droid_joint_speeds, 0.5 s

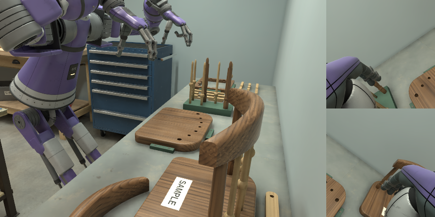R joints 121 57 -62 136 -103 102 -107, 419 -160 338, 0 0 -100, 100 0 0, 96, tips 15 -12 123, 21 106 124, 4 106 125, -13 107 122. L joints 107 71 -46 134 78 -98 57, 420 243 340, 0 0 -100, -100 0 0, 96, tips 15 12 123, 23 -106 124, 6 -106 125, -10 -40 76. Torso joints 417. Base. Camera 761 -858 448, -31 88 -35, 94 34 2

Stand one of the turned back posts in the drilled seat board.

[-0.02, 0.09, 0.02, -0.04, 0.00, -0.05, -0.12, 0.00, 0.000, 0.000, 0.000, 0.000, 0.000, 0.000, 0.000, 0.000, 0.000, 0.000, 0.000, 0.000, -0.03, -0.01, -0.01, -0.07, -0.04, 0.05, -0.09, 0.14, 0.000, -0.020, 0.002, 0.002, 0.029, 0.003, 0.001, 0.022, 0.000, 0.000, -0.001, -0.007, 0.000, 0.000, 0.000, 0.000]
